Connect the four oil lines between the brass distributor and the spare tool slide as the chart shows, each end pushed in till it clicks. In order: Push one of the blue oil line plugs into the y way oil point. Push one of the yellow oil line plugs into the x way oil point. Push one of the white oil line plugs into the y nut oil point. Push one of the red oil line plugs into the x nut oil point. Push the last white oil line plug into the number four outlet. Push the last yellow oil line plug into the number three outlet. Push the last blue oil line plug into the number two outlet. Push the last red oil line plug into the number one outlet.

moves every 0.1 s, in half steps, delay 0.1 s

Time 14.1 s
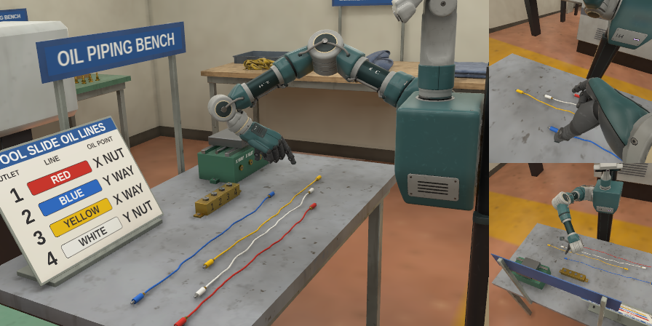C517 R516623639522588541589499454061t515495625i515598625m506544575r490540566l479539560e553552642

R481548509t500509495i500489492
R481548509t499510489i500489485
R479548509502500502500t501511484i501489487e480552495
R479548509t501510487i501490492e482558497
R481548511t501512493i501490498
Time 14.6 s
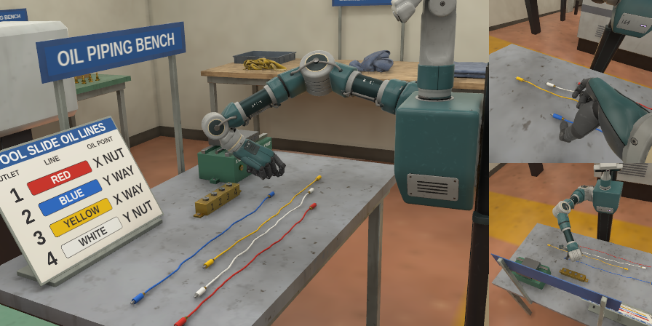C517 R510635642522588542588500453031t516514611i516577609m506544575r490540566l479539560e548565642

R481544509t501510498i502490500
R488528505t501511499i501494499
Ri501495499
Rt500505500i500497500
Rt500497499i501494498m500500499r500501499l500500499
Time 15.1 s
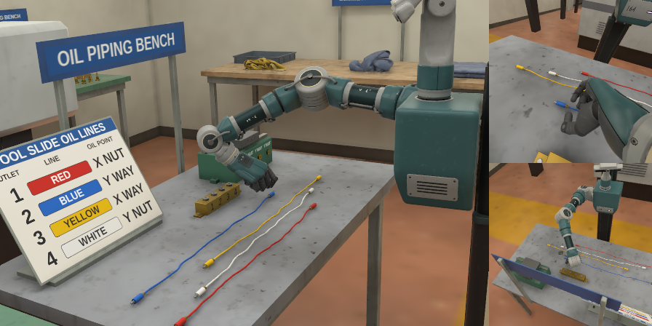C517 R507643645522588542588500453010t517529606i518565607m506544575r490540566l479539560e546571640

Rt500496500i500499500r500501500l500501500
Rt500501500l500500501
R504502498t501507498i501494498m500500499r500500499l500500499
R514514501t500503500i499501500m500500501r500499500l501500500
R524528506i499502501m500500501
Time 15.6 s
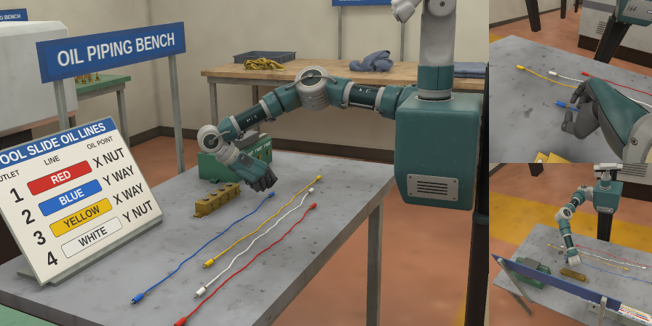C517 R507643645521588542589500454005t518531605i519559606m506544573r490540565l479539559e546571641

R528534508498502500500r500500501l500500501
R526534508
R518528503
R510522501
R504518498
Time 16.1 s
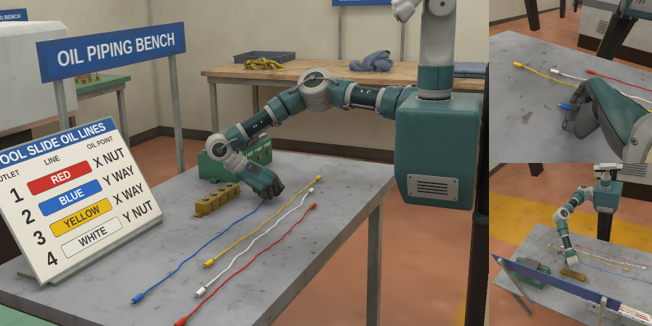C517 R513651647522589541588500453008t517530606i518563608m506544574r490540566l479539560e549574645

R502518498
R502512498
hold
Ri500501501
hold
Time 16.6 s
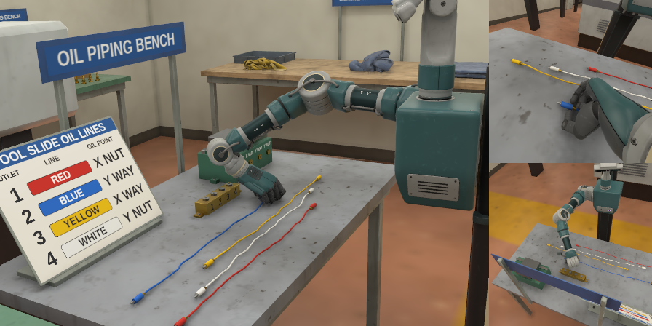C517 R513653647522589541588500453008t518530606i518563607m506544574r490540566l479539560e548575645

hold
Rt499500501
Ri499502501
Rt499505501i500496501
hold
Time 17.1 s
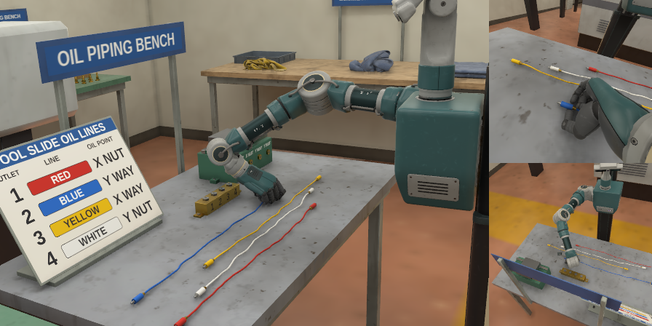C517 R513653647522589541588500453007t518531606i518563607m506544574r490540566l479539560e548575645

hold
Ri500496500
Rt499497500i500496500
Rt499499500i500499500
Rt500502499i501497499m500500498r500500498l500500498
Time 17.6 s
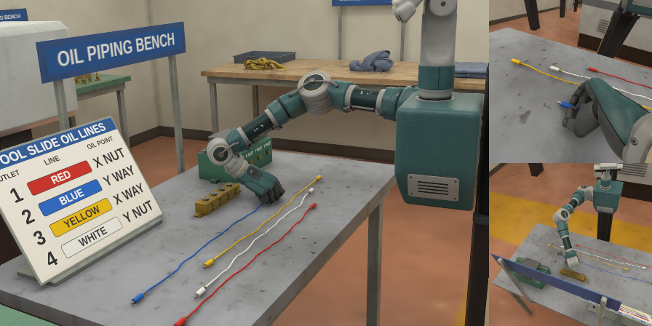C517 R513653647522589541588500453002t518534606i518558607m506544574r490540566l479539560e549575645

Rt500506498i501495498m500500497r500500497l501500497
Rt500506498i501494498m500500497r500500497
Rm500500497r500500497l501501497
Rm500500497r500500497
Rt500506498m500500497r500500497l500500498
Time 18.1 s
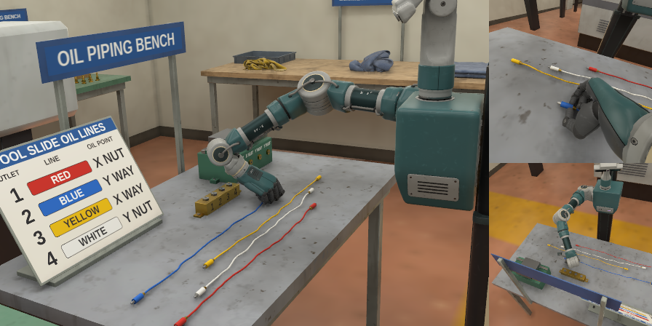C517 R513654647522589541588500453000t519535605i519557606m506544570r491540562l479540556e548575645

Rm500500497r500500497l500500498
R502504498
R502496498m500500497r500501497l500501498
R502488498
R502480502502496500500i501494498m500500497r499501498l500501498
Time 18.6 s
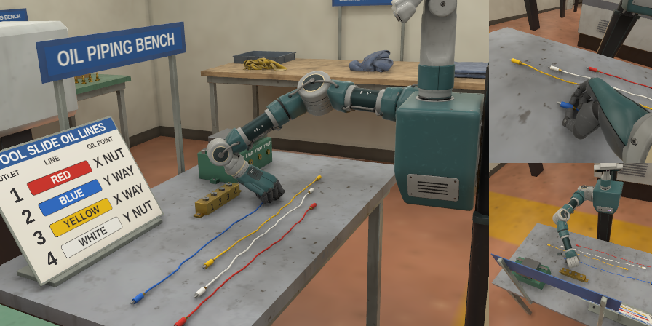C517 R513653647522589541588500453000t518535606i519557607m506544565r491540558l479541553e549574645

R503476510502490500500t500504498i501495498m500501498r499501499
R510468529500476504500t500502499i500497499r499502500
R515462547500462506500m500500501l500500501
R518456561499452510500t500503499m500500502r500501501
R518458563499450510500r500500501
